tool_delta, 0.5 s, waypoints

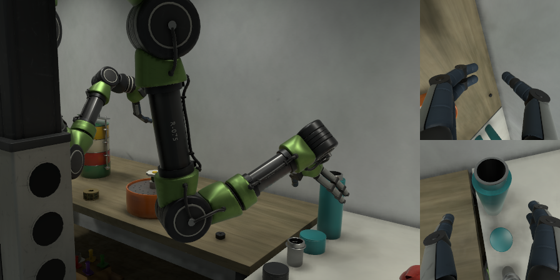R 300 370 1129, 47 74 48, 72 0 -70, 126, tips 0 -75 146, 12 74 147, -12 74 147. L -204 245 1604, 43 77 46, 69 -61 39, 42, tips 0 30 146, 12 -29 147, -12 -29 146. Base. Camera 1322, 0 21 98, 100 -2 0

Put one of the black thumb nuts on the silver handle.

L331566597527482523501t500499500i500500499m500500500 B500500500
